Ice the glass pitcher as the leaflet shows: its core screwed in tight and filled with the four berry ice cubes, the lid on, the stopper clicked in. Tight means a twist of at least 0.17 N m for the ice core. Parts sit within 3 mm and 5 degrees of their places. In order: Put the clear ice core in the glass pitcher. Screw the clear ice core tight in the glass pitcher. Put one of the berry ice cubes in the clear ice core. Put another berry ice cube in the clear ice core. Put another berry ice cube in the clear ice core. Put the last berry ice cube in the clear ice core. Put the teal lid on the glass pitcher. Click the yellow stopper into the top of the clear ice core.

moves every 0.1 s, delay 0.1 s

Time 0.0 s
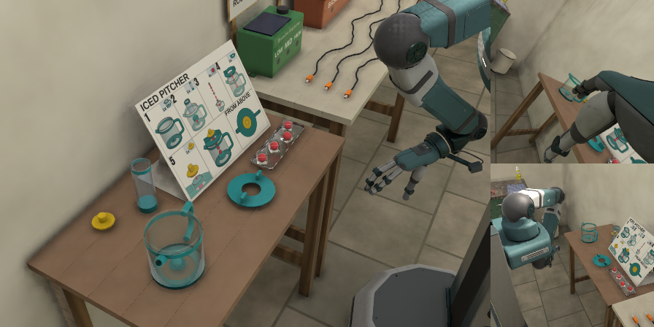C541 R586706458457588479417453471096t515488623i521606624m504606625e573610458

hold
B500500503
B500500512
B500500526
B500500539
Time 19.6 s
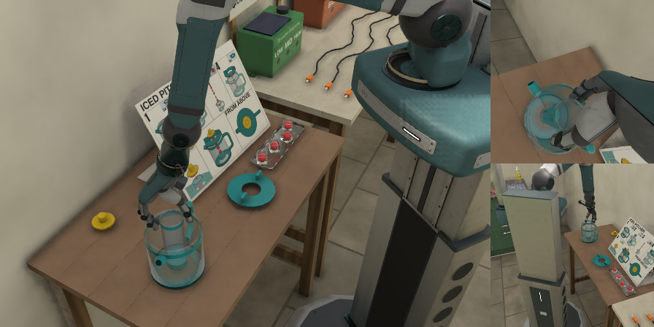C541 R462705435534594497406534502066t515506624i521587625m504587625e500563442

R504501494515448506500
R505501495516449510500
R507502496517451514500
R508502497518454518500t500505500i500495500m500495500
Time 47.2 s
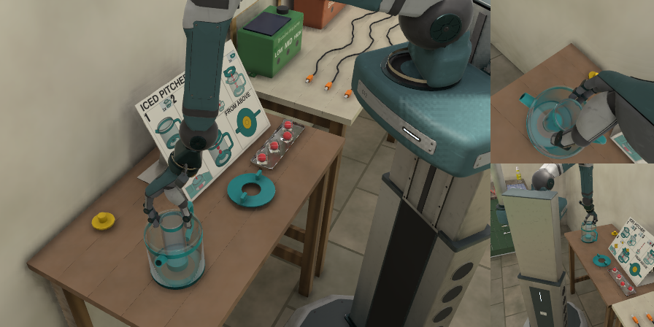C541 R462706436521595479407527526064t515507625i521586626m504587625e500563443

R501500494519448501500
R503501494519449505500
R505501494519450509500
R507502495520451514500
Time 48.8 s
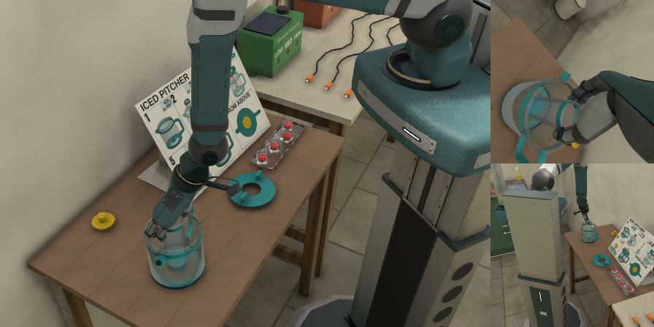C541 R462706435496591541427526436048t515515624i521579625m504578625e500564436

R496498505480551492500m500495500
R498499506481551496500
R500499507481551499500t500511499i500492499m500497500
R501500507480551502500t500508499i500494499
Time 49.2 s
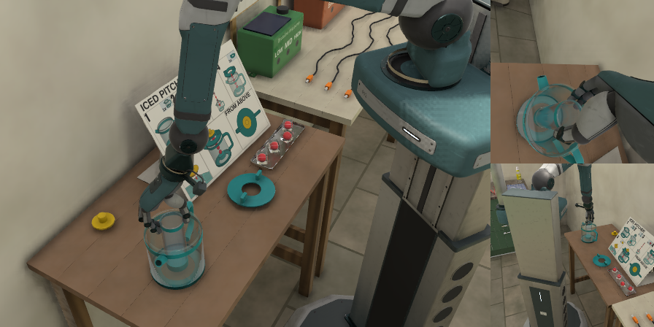C541 R461706435526597497403526500047t516515625i521578626m504577625e500563442

R503500506479551506500t500506499i500495499m500498500
R505501505477549511500t500504499i499497499m500499500
R507502505475546516500t500504499
R508503504475540519500t501506499i499497500m501498500
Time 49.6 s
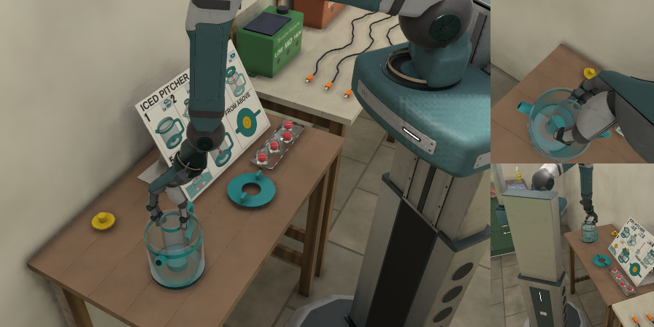C541 R461706436504592461418525551048t515514625i522578625m504578625e499565445

R507503502478531521500t502510499i500495500m501496500
R506503501483520517500t501505500i500498500m500498500
R503502500491510510500t501500500i500501500m499500500
R500500498500499499500t501498500i500503500m499502500
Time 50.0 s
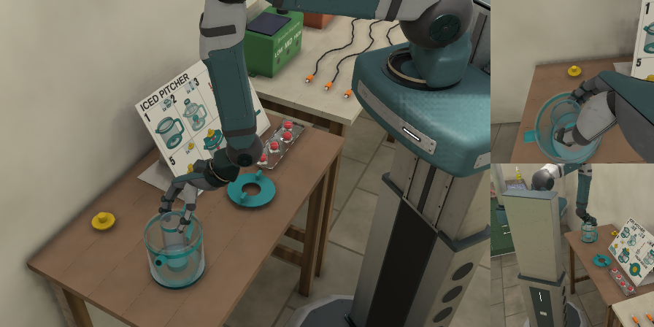C541 R462706437459571443441526576049t514514624i521577625m505579625e496575446

R497498497510488488500t501496500i500505500m499504500
R494497497518477481500t501494500i500508500m500507500
R493497496523466478500m500506500
R493497496525458481500t500497500m500503500
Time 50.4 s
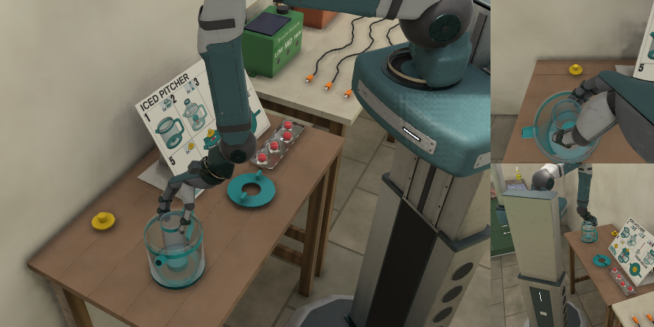C541 R462706436482584449430526567061t515508624i521584625m504585625e498567445

R494497495524453485500
R496498494523450490500
R498498494521449495500t500501500
R500499494520448499500
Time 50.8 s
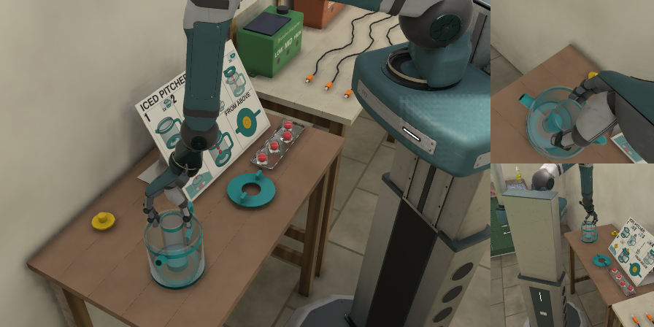C541 R461706436520596479407526526065t515507624i521586625m504586625e499563443

R501500494520449502500
R503501493520449505500
R505501494520450509500
R507502495521451514500
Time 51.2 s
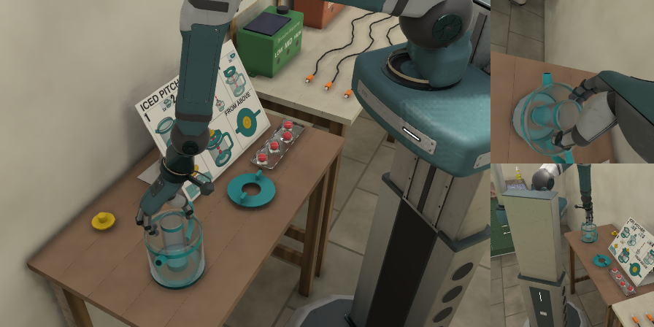C541 R462706435517596523410525463064t515507624i521586625m504586625e500563439

R508503497522454520500
R508503498521460523500t500505500i500495500m500495500
R507503499519469524500
R505503500513480519500t500505500i500495500m500495500
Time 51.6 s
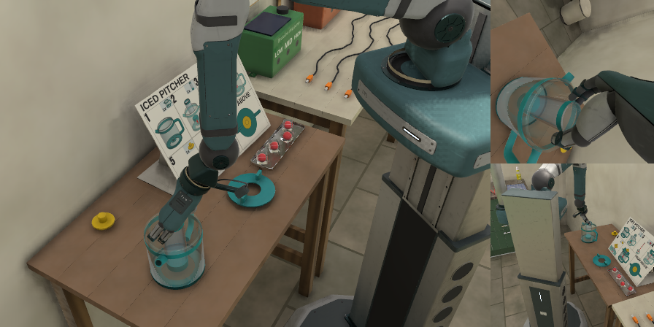C541 R463706434469582549443525422062t515508624i521585625m504585625e499566434

R502502501507490511500t500504500i500495500m500495500
R499500501499501500500t500504500
R496498501492512487500t501500500i500499500m501500500
R494497501485524479500t500505500i500497500m501500500
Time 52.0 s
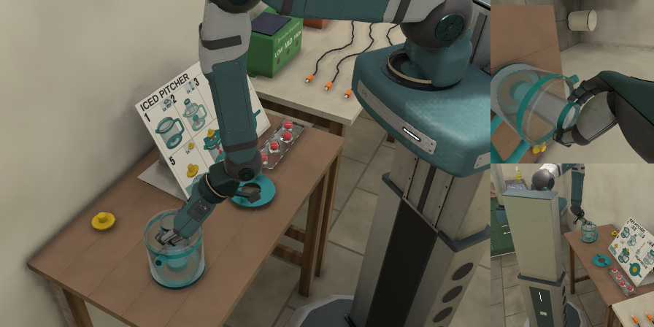C541 R463707434449570550452525416051t515513624i521580625m504579625e498572433

R493497502480534475500t501510499i499493499m500498499
R493497502478543477500t501513498i499492499
R493497503478548481500i499492499
R494497504479550487500t501512499i500489499m500495500
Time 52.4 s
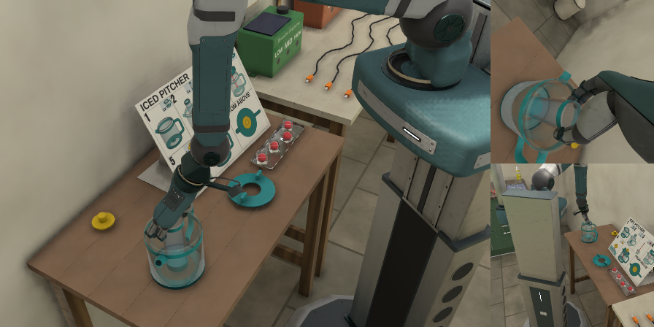C541 R462707435495591541427525436048t515516624i521579625m504578624e500564436

R495498505480551492500
R497499506480551496500
R500499507480551499500t501512498i499492499m500496500
R502500507479551502500t501509499i499494499m500498500
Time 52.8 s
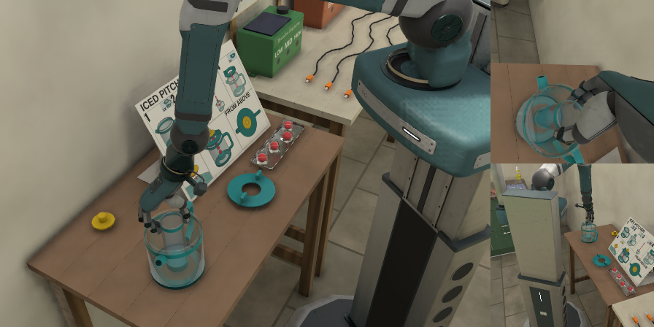C541 R461706435525597497403525500047t515515625i522577626m504577625e500563442

R504500507478551506500t500507499i499495499
R505501506477549511500t500505499i500496499m500498500
R507502504475546516500t500504499i500497499m500498500
R508503503475539520500t500505499
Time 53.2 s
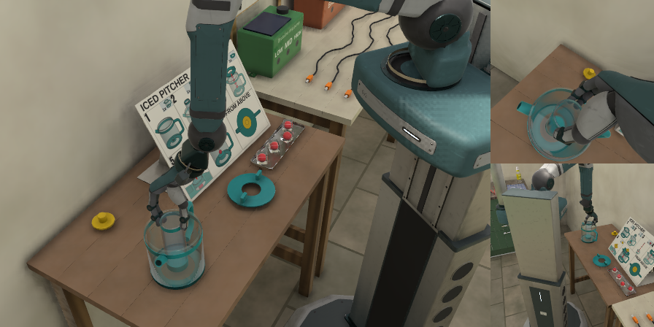C541 R462706436503592461418524551048t515515624i521577625m504578625e499565445

R508503502477530521500t502509499i499495500m500497500
R506503501483520518500t502505500i499498500m500498500
R504502501491510511500t501500500i500501500m500499500
R502501500496504504500t502497501i500502500m500501500
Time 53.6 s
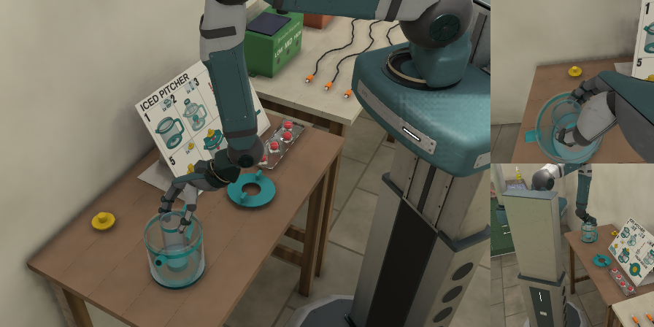C541 R462706436458571443440526576049t512515624i521577625m504580625e496576446

Rt502495500i500504500m499503500
R500501500500500500500t502493500i500508500m499506500
R500501500m500507500
Rt501497500m500504500
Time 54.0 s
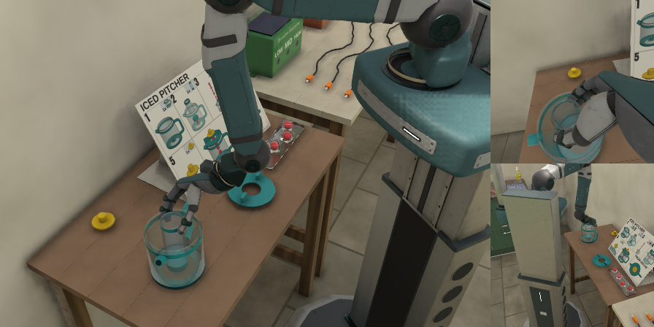C541 R463706436454567442442526577061t514508624i522584625m504585625e496578446

Rt501500500m500501500
R499499499504496496500m500499500
R497498498512488488500
R494497498519477482500
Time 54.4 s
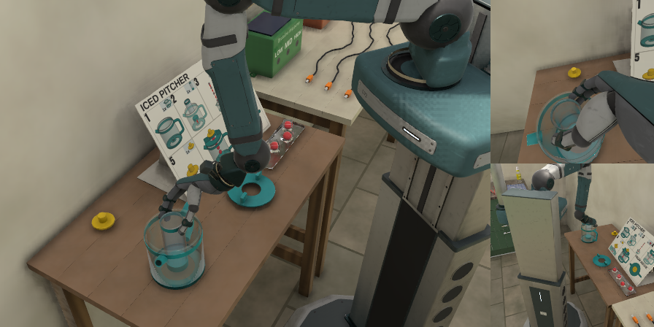C541 R463707436459571443439525575064t514507624i522586625m504587625e496575445

R493496497525467480500
R494496496526459483500
R495497495526455487500
R497498495524453492500
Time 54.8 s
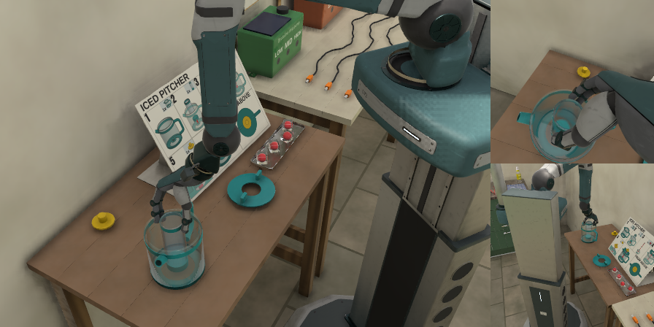C541 R462706436498591460418522553064t515508624i522586625m504586625e499566445

R498499494523452497500
R500499494523451501500
R502500494523451504500
R503501494523452508500
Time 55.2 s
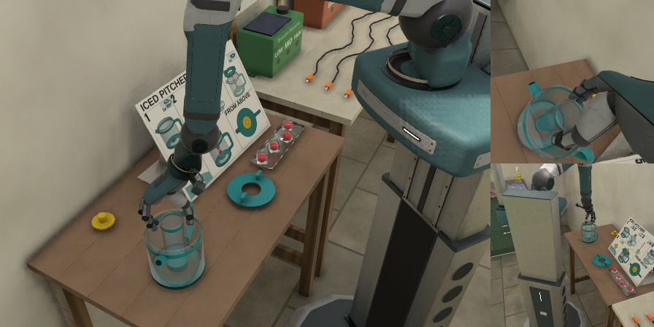C541 R462706435518598500402518496064t515508624i522586625m504586625e500563441

R505502494523454513500
R506502496522459516500t500506500i500495500m500495500
R506502497520467517500
R504502498514478513500i500495500m500495500
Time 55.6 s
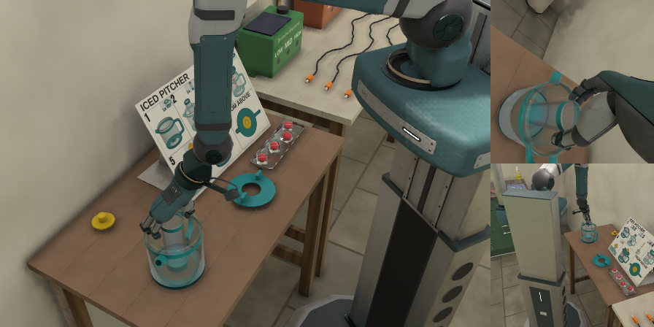C541 R462706435489592537421514441062t515509624i522585625m504585625e499565437

R501502498507489506500t500504500i500495500m500495500
Rt500504500i500495500m500495500
R499501499t500499500i500495500m500495500
R498500500497504498500i500495500m500495500
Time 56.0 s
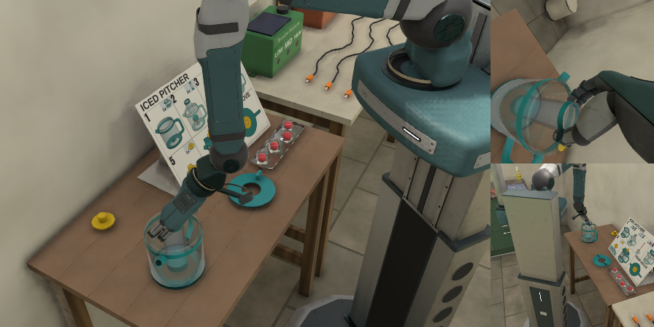C541 R462707434471585544433514427050t515513624i522578625m504578625e499568435

R497499500492512493500i499500500m500495500
R496499502487520489500m500495500
R495498503484527488500t501507500i500496500m500499500
R496498503483530489500t502519498i500488498m500496498
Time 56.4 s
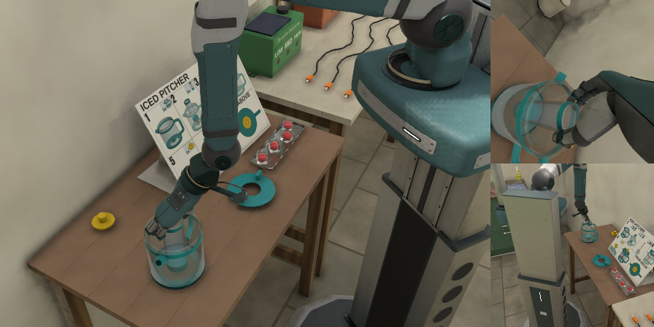C541 R462707434484591539423514437050t514511624i521577625m504574626e499566436

R496499504483531491500t503529495i500482496m500491497
R497500504484531494500t505531493i499482495m500489496
R497500505484531496500t506532492i499481495m500488497
R498501506484531497500t508532493
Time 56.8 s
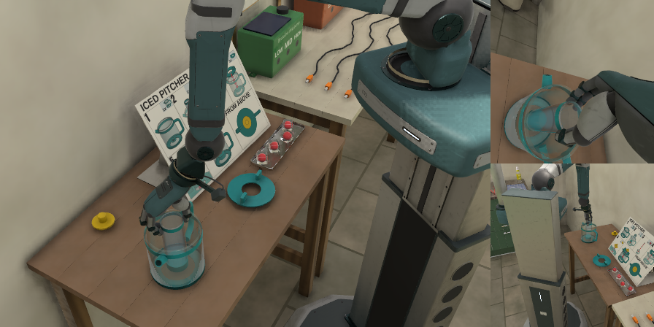C541 R461707434510599513404513476044t510514624i522573625m504574624e499564440

R499502507484531499500t510532493
R500503507484531500500
R502504507483531502500t513532493
R503505508485529503500t518532493
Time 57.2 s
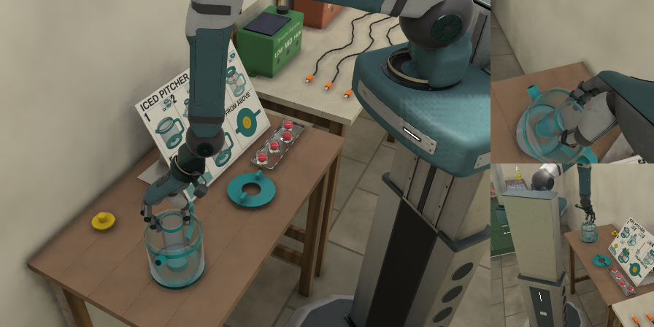C541 R461707435511598486402513516043t504515623i523571625m504574624e499565442

R503505507487523503500
R502505505491515502500t520533493
R502505504496508501500t522533492i497483495m500487497
hold
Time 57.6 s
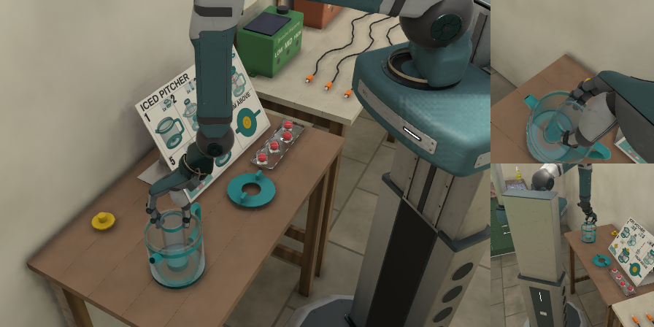C541 R461707435501595469409514539043t504515623i523571625m505575625e498567444

Rt523533492
hold
hold
R501502501502497498500t510517498i498491498m499494499
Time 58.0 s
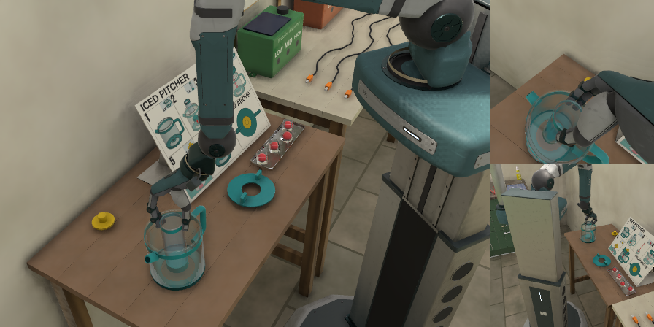C541 R461707435500595469409513539044t510514624i523572625m505574624e498567444

R501499500504493497500t499500500i500499500m500499500
R501499500504494498500t500498500i500502500m500502500
Rt500496500i500503500m501504500
Rt502492500i500511500m500510501
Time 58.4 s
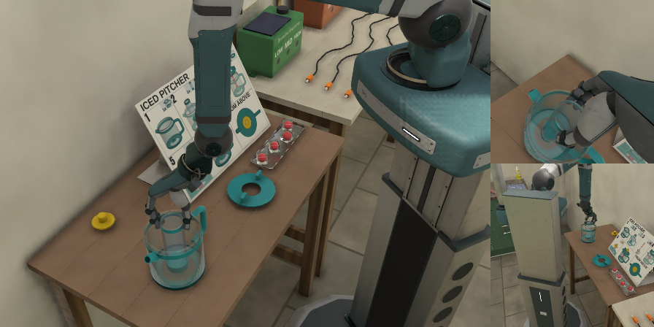C541 R461707435505596474406513533048t509512624i523575625m504576624e499566443

R501500501t504494500i499512500m500511501
Rt504498500i499508500m499506500
Rt503501500i499502500
R500498500t502502500i499499500
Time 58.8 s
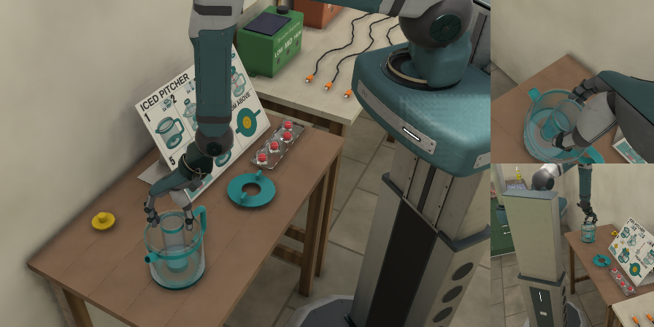C541 R461707435505596473407514533064t513506624i522586625m504586625e499566443

R500490500
R501482502t501507500i499494500m500494500
R508480513502500501500t501504500i500498500m500499500
R517484525504500501500t501513500i500493500m500496500
